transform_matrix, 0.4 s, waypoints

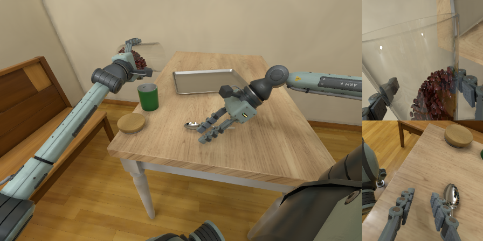R 384 -305 42, 35 55 -76, 85 -53 0, 35. L 747 -276 191, 71 -71 -3, -12 -7 -99, 96. Camera 139 -48 385, 63 -43 -64, -57 -82 0
right matrix: 0.404 0.845 0.351 0.384 0.640 -0.535 0.552 -0.305 0.654 0.002 -0.757 0.042; gripper: 0.035
left matrix: -0.697 -0.119 0.707 0.747 -0.704 -0.073 -0.706 -0.276 0.136 -0.990 -0.033 0.191; gripper: 0.096

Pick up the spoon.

right matrix: 0.422 0.829 0.367 0.407 0.626 -0.560 0.543 -0.392 0.656 0.000 -0.755 0.042
left matrix: -0.697 -0.117 0.707 0.747 -0.704 -0.070 -0.706 -0.276 0.132 -0.991 -0.033 0.193; gripper: 0.085
